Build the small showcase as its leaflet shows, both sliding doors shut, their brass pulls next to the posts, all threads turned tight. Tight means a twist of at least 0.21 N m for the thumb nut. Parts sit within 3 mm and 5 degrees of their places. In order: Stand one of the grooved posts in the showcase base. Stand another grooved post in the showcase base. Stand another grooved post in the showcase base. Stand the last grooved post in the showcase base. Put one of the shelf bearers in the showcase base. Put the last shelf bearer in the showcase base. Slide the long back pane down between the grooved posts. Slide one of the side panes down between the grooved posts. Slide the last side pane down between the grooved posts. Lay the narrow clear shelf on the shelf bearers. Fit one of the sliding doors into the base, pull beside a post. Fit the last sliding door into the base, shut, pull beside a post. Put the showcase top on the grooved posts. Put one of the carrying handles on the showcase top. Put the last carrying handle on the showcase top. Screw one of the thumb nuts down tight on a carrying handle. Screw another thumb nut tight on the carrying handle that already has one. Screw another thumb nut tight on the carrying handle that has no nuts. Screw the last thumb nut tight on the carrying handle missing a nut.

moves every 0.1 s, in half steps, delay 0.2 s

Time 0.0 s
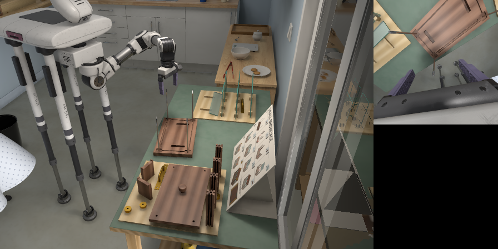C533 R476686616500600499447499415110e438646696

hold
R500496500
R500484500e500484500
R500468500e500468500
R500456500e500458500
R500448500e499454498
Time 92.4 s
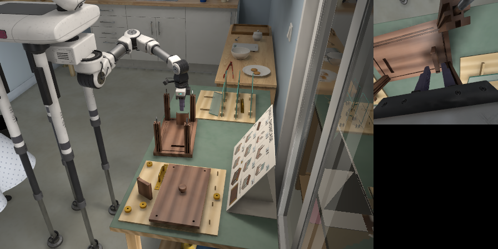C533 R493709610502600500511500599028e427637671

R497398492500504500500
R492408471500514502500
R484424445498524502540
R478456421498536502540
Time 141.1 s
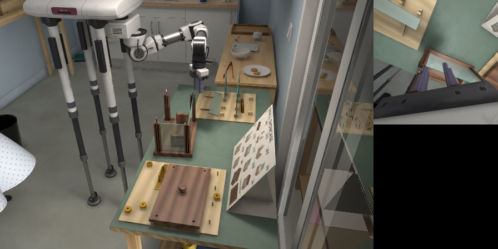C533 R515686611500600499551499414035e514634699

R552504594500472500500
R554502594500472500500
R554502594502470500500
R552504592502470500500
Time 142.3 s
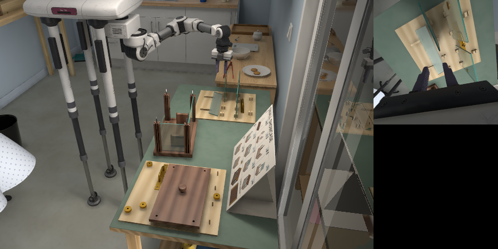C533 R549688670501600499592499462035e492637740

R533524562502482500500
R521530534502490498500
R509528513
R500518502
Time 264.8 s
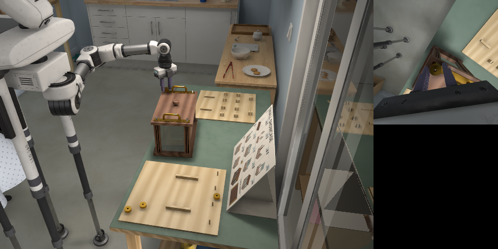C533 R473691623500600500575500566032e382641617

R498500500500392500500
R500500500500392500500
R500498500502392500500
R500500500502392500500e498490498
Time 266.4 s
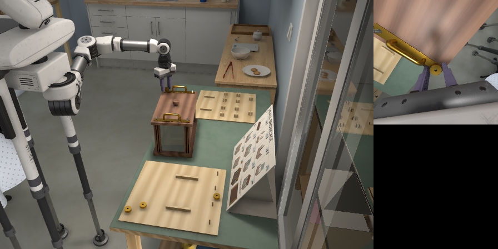C533 R472691623501600500433500426032e382627614

R500500500500466500500
R500500500500492502500
R500500500500514500500
R500500500500534500500
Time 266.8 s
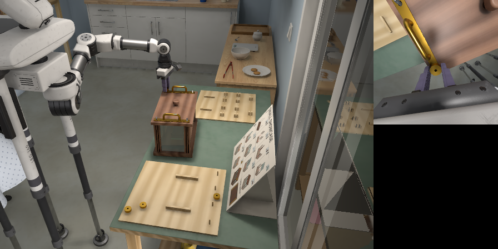C533 R472691623501600500466500406027e382624613

R500500500500566500500
R500500500500594500500
R498500500500606500500e499530510
R498500500500608500500
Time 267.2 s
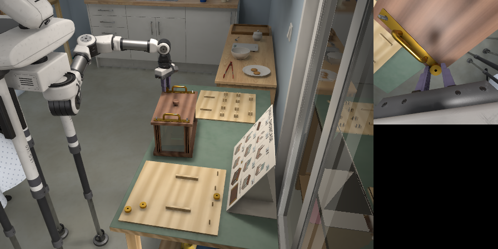C533 R472691623501600500434501425027e382626614

R498500500500608500500
R500500500500608500500
R500500502500608500500
R500498502500608500500
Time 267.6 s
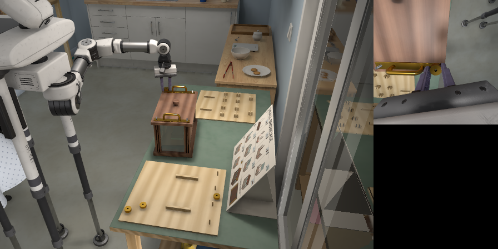C533 R472691622501600500400501497027e381631616

R500498502500610500500
R500498502500610500500
R500498502500608500500
R500498502500608500500
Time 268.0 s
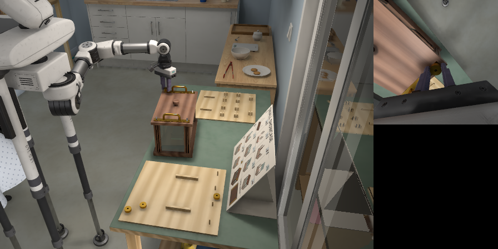C533 R472691622500600500430500571027e381635616

R500498502500608500500
R502498502500608500500
R502498502500608500500
R502498502500608500500
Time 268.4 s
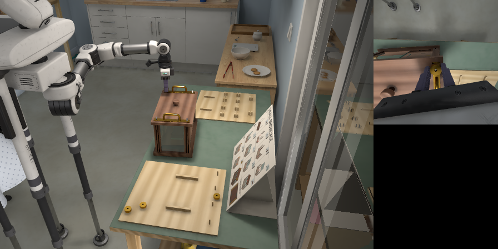C533 R472691622500600500494500600027e382638617

R502498502500608500500
R502498502500608500500
R502498502500608500500
R502498500500608500500
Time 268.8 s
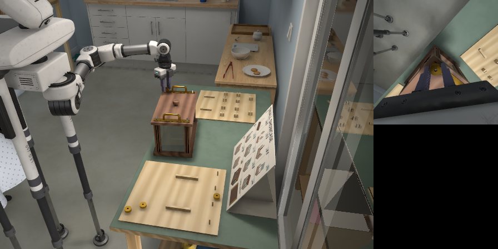C533 R472691622500600500576500565027e382641617

R502498500500610500500
R502498500500610500500
R502498500500608500500
R502498500500608500500
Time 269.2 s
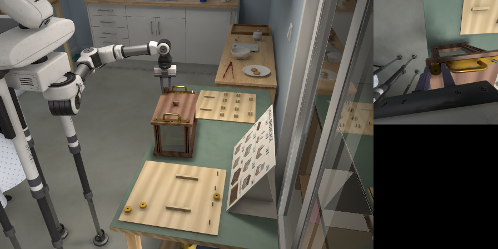C533 R472691622500600500600500499027e382643618

R502498500500608500500
R502498500500604500510
R502498498500586500505
R500498498500564500500
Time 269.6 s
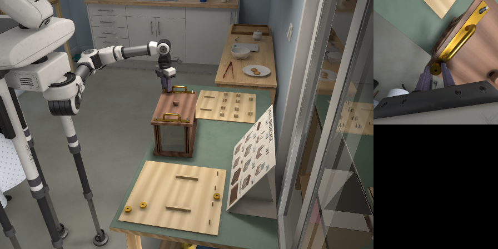C533 R472691622501600500560500420027e382644618

R500498500500534500500
R500500500500510500500
hold
hold
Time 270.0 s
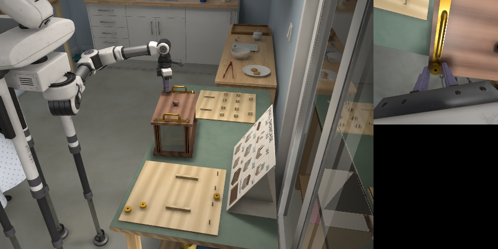C533 R472690622501600500525500403032e382645618

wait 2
R500500500500484500500
R500500500500464500500
R500502500500434500500
R500502502500408500500
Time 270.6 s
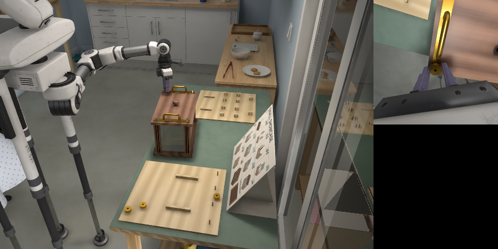C533 R473691622501600500533500406032e382645618

R500500502500394500500e502498500
R500500500500392500500
R502500500500392500500
R500500500500392500500
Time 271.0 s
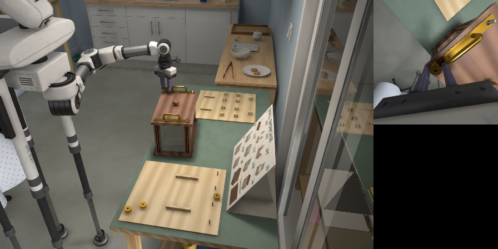C533 R473691622500600500586500449032e382644618

R500500500500392500500
R500500502500392500500
R500500502500392500500
R500500500500392500500
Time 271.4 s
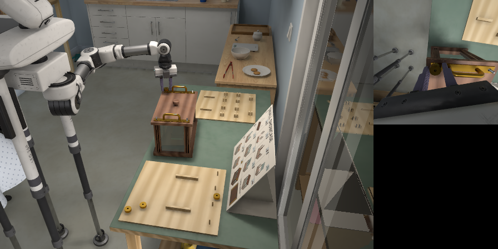C533 R473691623500600500596500528032e383642618

R498498500500392498500
R498498500500392498500
R498500500500392500500e496492498
R500502500500392500500
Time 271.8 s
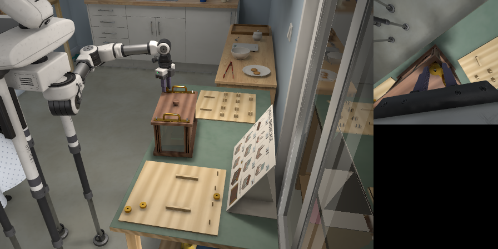C533 R473691623500600500554500584032e382640617

R500500500500392500500
R500498498500392500500
R500500500500392500500
R500500500500392500500e498490498
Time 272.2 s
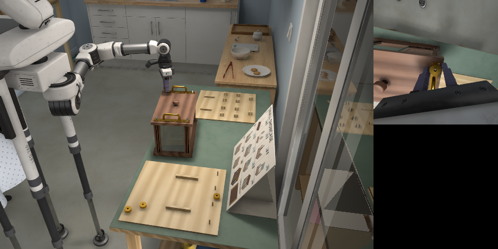C533 R472691623501600500475500597032e382637617

R500500500500392500500
R500500498500392500500
R500500498500392500500
R500500500500392500500
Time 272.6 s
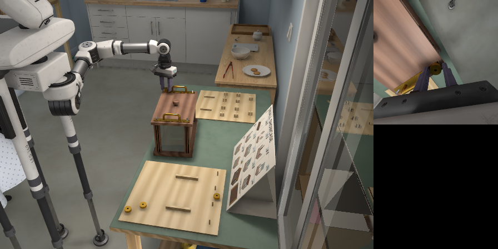C533 R472691623501600500408501539032e381634616

R500500500500392500500
R500500500500392500500e502486496
R500498500500392500500
R500500500500394500482
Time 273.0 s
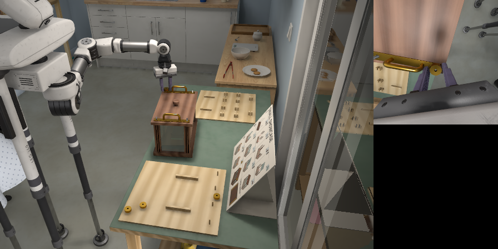C533 R472691623501600500405501469032e381630615

R500500500500414500500
R500500498500438500500
R500500500500466500500
R500500500500492500500
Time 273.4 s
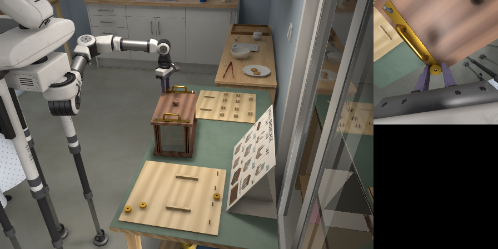C533 R472691623501600500457501410028e382626614

R500500500500516500500
R500500498500536500500
R500500498500566500500
R500500500500594500500
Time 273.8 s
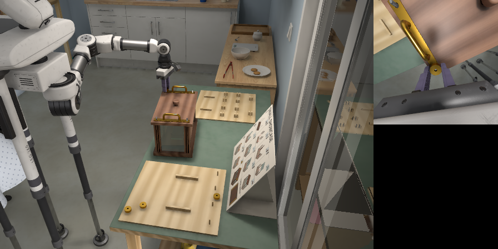C533 R472691623501600500458501409027e382625614

R500500500500606500500
R500500500500608500500
R500500500500608500500
R500500500500608500500
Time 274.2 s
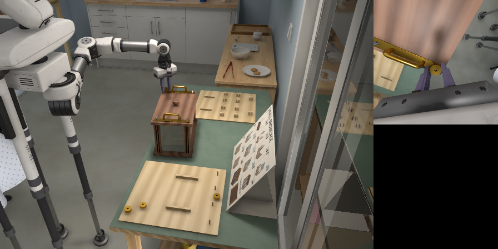C533 R472691623501600500410501457027e381629615

R500500500500608500500
R500500500500608502500
R500500500500610500500
R500500502500610500500
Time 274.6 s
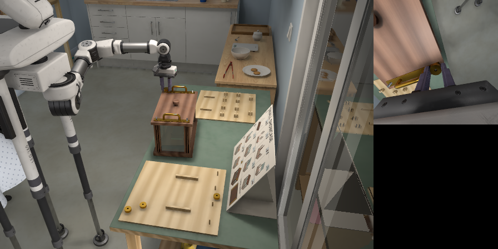C533 R472691622501600500407501537027e381633616

R500500502500608500500
R500500502500608500500
R500500502500608500500
R500500502500608500500
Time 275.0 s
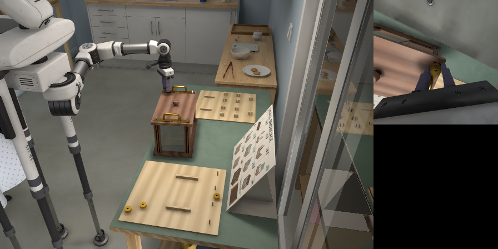C533 R472691622500600500464500593027e382636617

R500500502500608500500
R502500502500608500500
R502500502500608500500
R502500502500608500500
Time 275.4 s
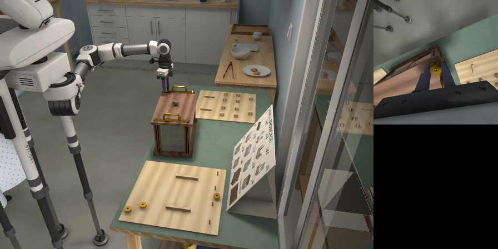C533 R472691622500600500544500590027e382639617

R502498502500608500500
R502498502500608500500
R502498500500608500500
R502498500500610500500
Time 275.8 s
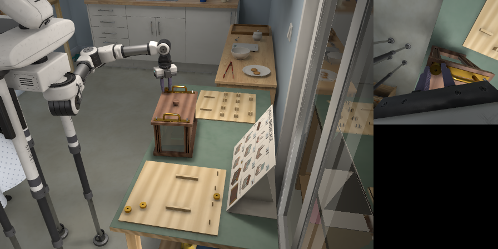C533 R472691622500600500596500529027e382642618

R502498500500610500500
R502498500500608500500
R502498500500608500500
R502498500500604500510
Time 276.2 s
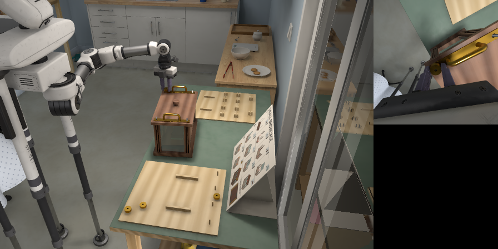C533 R472691622501600500586500449027e382644618

R502498500500586500505
R502498500500564500500
R500500500500534500500
R500500500500510500500
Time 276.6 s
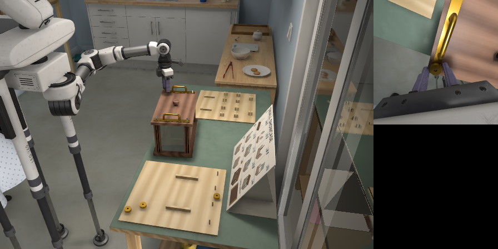C533 R473691622501600500533500406037e382645618

hold
hold
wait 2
R500502500500484500500
R500502500500464500500
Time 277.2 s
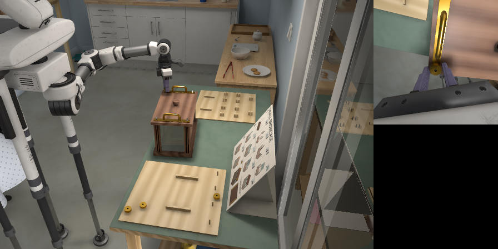C533 R473691622501600500524500403032e383645618

R500502500500434500500
R500500500500406500500e500498500
R500500500500394500500
R500500500500392500500
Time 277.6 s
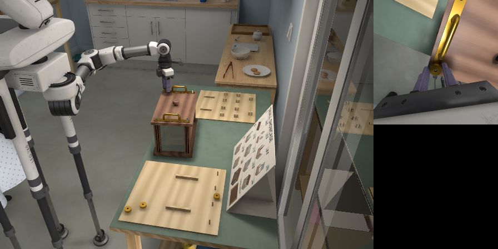C533 R473691622501600500550500413032e383645618

R500500500500392500500
R500500502500392500500
R500500502500392500500
R500500500500392500500
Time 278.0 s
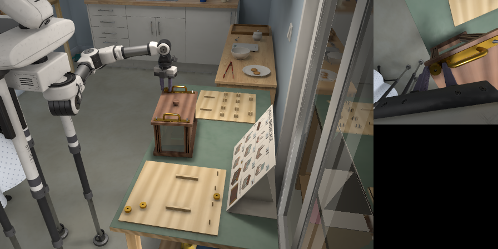C533 R473691622500600500597500477032e382643618

R500500500500392500500e500500500
R500500500500392500500
R500500500500392500500
R498500500500392500500
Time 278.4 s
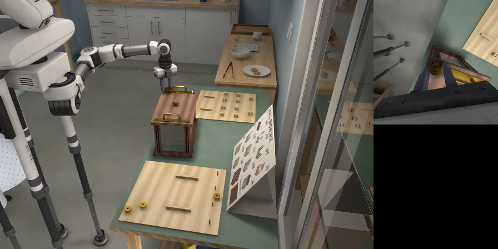C533 R473691623500600500583500555032e383642618

R498500500500392500500
R500500500500392500500
R500500500502392500500
R500500500502390500500
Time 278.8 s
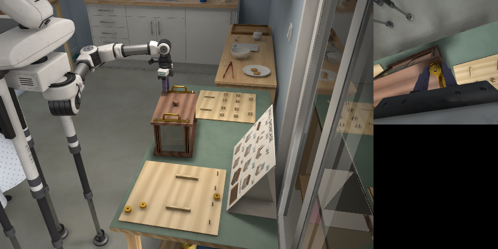C533 R472691623500600500526500596032e382640617

R500498500500390498500
R498500500500392498500
R498500498500392500500
R500498498500392502500e504490498
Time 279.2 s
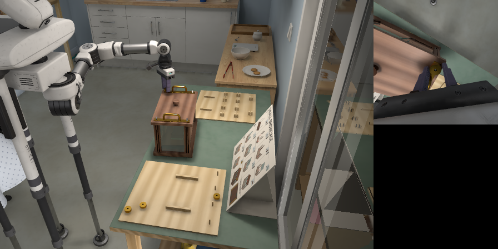C533 R472691623501600500438500579032e382636617

R500500500500392500500
R500502500500392500500
R500500500500392500500
R502498500500392500500
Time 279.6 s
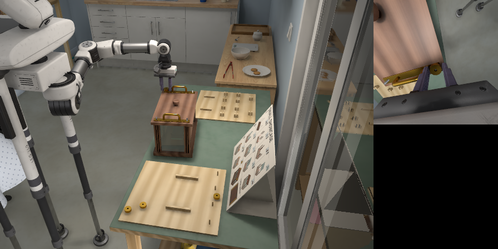C533 R472691622500600500400500509032e381634616

R500500500500392500500
R500500498500396500482
R500500500500414500500
R502500500500438500500
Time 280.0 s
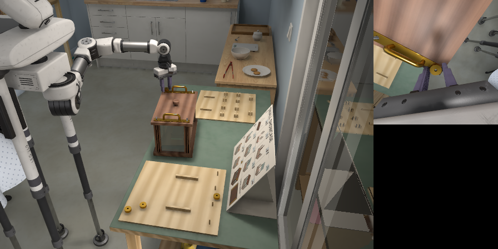C533 R472691623501600500426500433032e381629615

R500500500500466500500
R500500500500492500500
R500500500500514500500
R500500500500534500500
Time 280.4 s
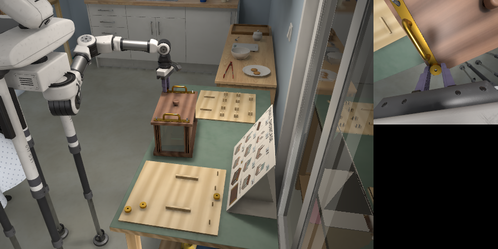C533 R472691623501600500466500406027e382626614

R500500500500566500500
R500500500500594500500
R500500500500606500500e499528508
R500500500500608500500
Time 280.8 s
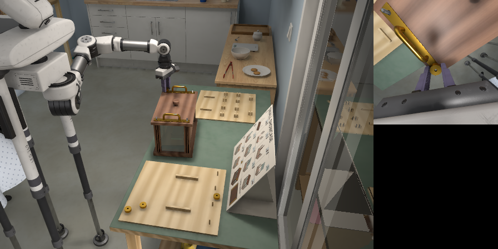C533 R472691623501600500441500419027e382627614

R500500500500608500500
R498500500500608500500
R500500500500608500500
R500500500500608500500
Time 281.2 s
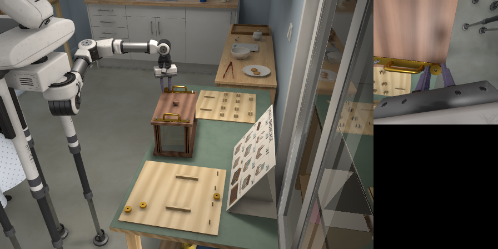C533 R472691622501600500401501487027e381632616

R500500502500610500500
R500500502500610500500
R500500502500608500500
R500500502500608500500
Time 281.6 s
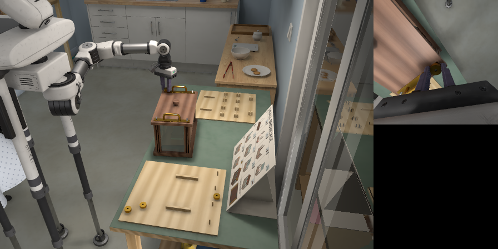C533 R472691622501600500423500564027e381636617

R500500502500608500500
R500500502500608500500
R500500502500608500500
R502500502500608500500
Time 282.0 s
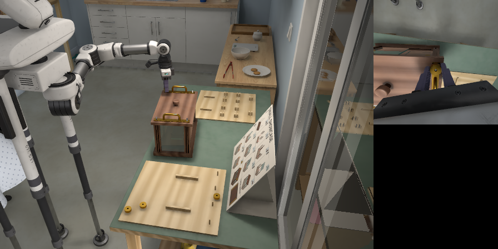C533 R472691622501600500494500600027e382639617

R502500502500608500500
R502498502500608500500
R502498502500608500500
R502498502500608500500
